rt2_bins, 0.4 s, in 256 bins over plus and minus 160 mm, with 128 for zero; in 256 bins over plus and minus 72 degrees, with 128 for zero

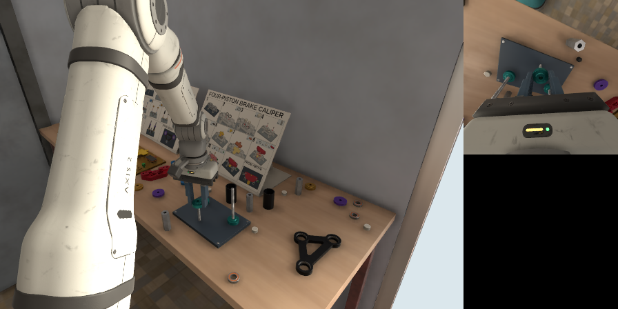R 490 271 79, 0 0 -100, -35 94 0, 31. Base. Camera 46 -217 571, 68 56 -47, 63 -78 -1

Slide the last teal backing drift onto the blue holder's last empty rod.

0 129 128 123 128 128 128 254 128 128 128
